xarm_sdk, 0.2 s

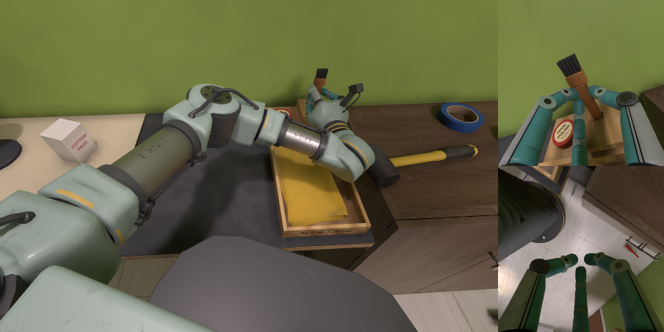R 346 -294 990, 0 1 -100, 37 -93 -1, 13, tips 0 -14 146, 13 7 146, -13 7 146. L 680 34 909, 91 40 -5, 41 -91 7, 14, tips 0 22 147, 9 -7 148, -8 -9 147. Base. Head 19 50. Camera 98 22 1286, 60 20 -77, 32 -95 0
right.set_servo_cartesian([346.0, -293.6, 989.8, -179.6, -0.3, 21.8])
right.set_gripper_position(76)
right.move_thumb(0.0, -14.2, 146.1)
right.move_index(12.7, 7.0, 146.5)
right.move_middle(-12.7, 7.0, 146.1)
left.set_servo_cartesian([679.9, 33.9, 908.6, 123.0, -85.0, 80.9])
left.set_gripper_position(85)
left.move_thumb(0.0, 22.0, 147.4)
left.move_index(9.3, -6.8, 148.3)
left.move_middle(-8.1, -8.7, 147.4)
base.move(0.0, 0.0, 0.0)
head.move(18.6, 50.4)

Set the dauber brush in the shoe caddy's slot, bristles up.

right.set_servo_cartesian([346.1, -293.7, 989.8, -179.6, -0.3, 21.8])
right.set_gripper_position(77)
right.move_thumb(0.0, -14.8, 146.1)
right.move_index(12.5, 7.0, 146.5)
right.move_middle(-12.5, 7.0, 146.2)
left.set_servo_cartesian([680.1, 33.4, 893.8, 122.9, -84.9, 80.9])
left.set_gripper_position(0)
left.move_thumb(0.0, 12.9, 143.8)
left.move_index(7.7, -0.8, 146.5)
left.move_middle(-8.1, -6.1, 146.8)
